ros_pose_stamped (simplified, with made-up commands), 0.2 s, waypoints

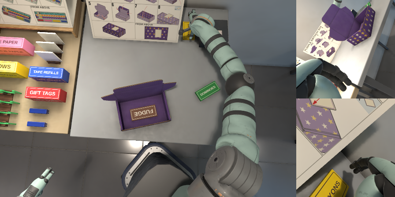R 432 -702 826, 0 0 -100, 62 -78 0, 81, tips 13 -22 96, 18 101 97, 3 102 98. L 439 190 906, 18 -17 -97, -17 97 -20, 30, tips 13 -18 104, 18 -61 105, 4 -60 105. Base. Camera 243 -171 1745, 12 -14 -98, -76 -65 0
right_pose: {position: {x: 0.4323, y: -0.7020, z: 0.8255}, orientation: {x: -0.944, y: -0.331, z: 0.000, w: 0.001}}
right_gripper: {position: 0.0806}
right_thumb: {thumb_x: 0.0126, thumb_y: -0.0223, thumb_z: 0.0960}
right_index: {index_x: 0.0175, index_y: 0.1010, index_z: 0.0970}
right_middle: {middle_x: 0.0035, middle_y: 0.1016, middle_z: 0.0985}
left_pose: {position: {x: 0.4385, y: 0.1897, z: 0.9056}, orientation: {x: -0.092, y: 0.988, z: -0.094, w: 0.081}}
left_gripper: {position: 0.0298}
left_thumb: {thumb_x: 0.0130, thumb_y: -0.0182, thumb_z: 0.1041}
left_index: {index_x: 0.0178, index_y: -0.0608, index_z: 0.1053}
left_middle: {middle_x: 0.0035, middle_y: -0.0604, middle_z: 0.1050}
base: {forward: 0.0000, left: 0.0000, turn_left: 0.000}

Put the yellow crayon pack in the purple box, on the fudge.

right_pose: {position: {x: 0.4318, y: -0.7027, z: 0.8045}, orientation: {x: -0.944, y: -0.331, z: 0.000, w: 0.001}}
right_thumb: {thumb_x: 0.0126, thumb_y: -0.0224, thumb_z: 0.0959}
right_index: {index_x: 0.0175, index_y: 0.1011, index_z: 0.0970}
right_middle: {middle_x: 0.0035, middle_y: 0.1018, middle_z: 0.0984}
left_pose: {position: {x: 0.4388, y: 0.1897, z: 0.9055}, orientation: {x: -0.092, y: 0.988, z: -0.095, w: 0.082}}
left_gripper: {position: 0.0293}
left_thumb: {thumb_x: 0.0132, thumb_y: -0.0187, thumb_z: 0.1044}
left_middle: {middle_x: 0.0036, middle_y: -0.0603, middle_z: 0.1049}
base: {forward: 0.0001, left: 0.0000, turn_left: 0.000}
